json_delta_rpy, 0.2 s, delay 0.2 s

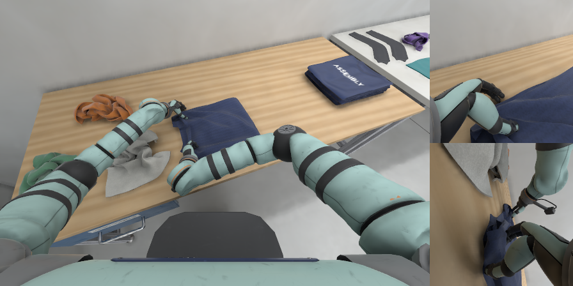R 406 69 817, 37 -39 -84, 88 44 18, 51, tips 12 8 105, 17 71 105, 3 71 105. L 623 142 818, 14 -56 -81, -96 -28 4, 51, tips 13 -7 104, 18 -71 106, 4 -72 105. Base. Head 0 53. Camera 119 2 1375, 52 0 -85, 0 -100 0

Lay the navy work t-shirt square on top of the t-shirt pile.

{"right": {"position": {"x": -0.8, "y": -0.6, "z": 5.9}, "grip": 0.64}, "left": {"thumb": {"thumb_x": -1.4, "thumb_y": -0.1, "thumb_z": 0.0}}}
